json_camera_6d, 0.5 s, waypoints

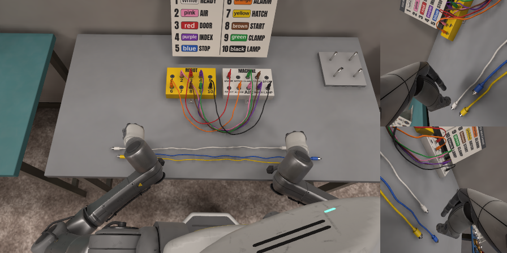R 401 87 997, 50 34 80, 1 -92 39, 10, tips 16 32 134, 17 69 136, 7 47 80, -11 43 71. L -230 60 1012, -49 33 81, -5 91 -41, 9, tips 16 -33 134, 17 -68 136, 7 -47 81, -11 -44 71. Base. Camera 1040, 0 -40 -92
{"right": {"position": [0.401, 0.087, 0.997], "rotation": [-0.866, 0.184, 0.465, 0.011, -0.923, 0.385], "gripper": 0.010, "thumb": [0.016, 0.032, 0.134], "index": [0.017, 0.069, 0.136], "middle": [0.007, 0.047, 0.080], "ring": [-0.011, 0.043, 0.071]}, "left": {"position": [-0.230, 0.060, 1.012], "rotation": [0.871, 0.238, 0.430, -0.049, 0.912, -0.406], "gripper": 0.009, "thumb": [0.016, -0.033, 0.134], "index": [0.017, -0.068, 0.136], "middle": [0.007, -0.047, 0.081], "ring": [-0.011, -0.044, 0.071]}, "base": [0.000, 0.000, 0.000]}

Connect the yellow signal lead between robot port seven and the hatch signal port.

{"right": {"position": [0.403, 0.125, 1.008], "rotation": [-0.798, 0.226, 0.558, 0.015, -0.919, 0.394], "gripper": 0.010, "thumb": [0.016, 0.032, 0.134], "index": [0.017, 0.070, 0.135], "middle": [0.007, 0.047, 0.080], "ring": [-0.011, 0.043, 0.070]}, "left": {"position": [-0.261, 0.098, 1.023], "rotation": [0.796, 0.257, 0.548, -0.023, 0.918, -0.397], "gripper": 0.009, "thumb": [0.015, -0.033, 0.135], "index": [0.016, -0.068, 0.136], "middle": [0.007, -0.047, 0.081], "ring": [-0.011, -0.044, 0.071]}, "base": [0.000, 0.000, 0.000]}
